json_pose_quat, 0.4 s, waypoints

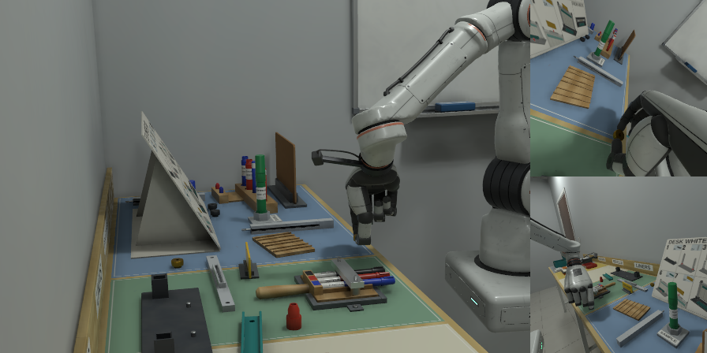R 411 55 30, 0 1 -100, -10 -100 -1, 7, tips 25 45 154, 26 86 157, 9 61 95, -14 58 85, -30 57 77. Base. Camera 683 1458 483, -5 -98 -21, -100 6 -3
{"arm": {"position": [0.411, 0.055, 0.030], "rotation": [0.003, -0.999, 0.048, 0.001], "gripper": 0.007, "thumb": [0.025, 0.045, 0.154], "index": [0.026, 0.086, 0.157], "middle": [0.009, 0.061, 0.095], "ring": [-0.014, 0.058, 0.085], "little": [-0.030, 0.057, 0.077]}, "base": [0.000, 0.000, 0.000]}

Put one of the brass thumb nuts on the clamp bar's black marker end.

{"arm": {"position": [0.432, 0.097, 0.080], "rotation": [0.003, -1.000, -0.028, 0.002], "gripper": 0.000, "thumb": [0.025, 0.050, 0.152], "index": [0.027, 0.080, 0.154], "middle": [0.009, 0.062, 0.090], "ring": [-0.015, 0.059, 0.080], "little": [-0.030, 0.059, 0.073]}}
